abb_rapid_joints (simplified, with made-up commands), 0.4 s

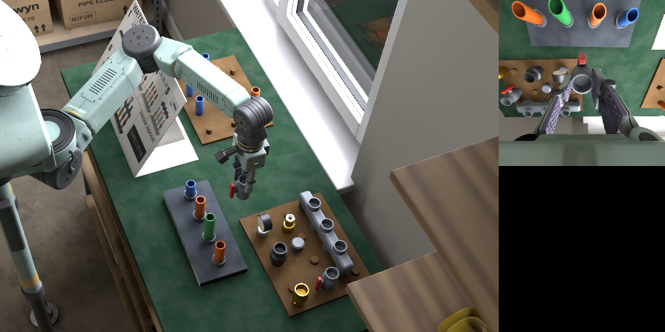R joints -38 104 79 107 74 96 109, 670 -143 927, 1 0 -100, 1 100 0, 33. Torso joints 611. Base. Camera 121 -1113 2431, 30 53 -79, 91 -40 8
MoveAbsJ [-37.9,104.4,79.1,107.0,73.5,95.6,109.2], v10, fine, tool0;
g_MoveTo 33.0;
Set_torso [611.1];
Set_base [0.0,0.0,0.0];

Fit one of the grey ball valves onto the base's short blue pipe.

MoveAbsJ [-52.8,103.0,73.4,122.7,70.2,96.4,108.1], v300, fine, tool0;
g_MoveTo 0.0;
Set_base [-0.2,0.2,0.0];
